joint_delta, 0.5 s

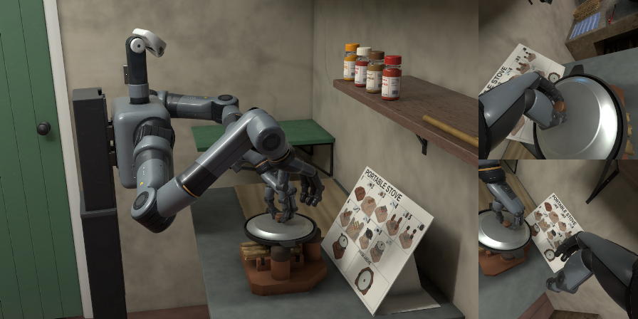R joints -18 66 59 105 93 -99 -25, 363 -584 319, 0 0 -100, 93 36 0, 49, tips 17 14 124, 26 79 125, 6 79 125, -15 79 121. L joints 95 -1 -84 85 56 -56 63, 401 -355 179, 1 -2 -100, -57 82 -2, 19, tips 16 -28 123, 25 -64 125, 6 -62 124, -14 -43 56. Torso joints 656. Base. Camera -93 -1798 845, 24 92 -31, 97 -26 -3

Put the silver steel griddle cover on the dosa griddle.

R500500500500500500500501t500500500i500500500m500500500r500500500 L491495491496489506505483t501493499i500504499m500503499r500501501 B500500500
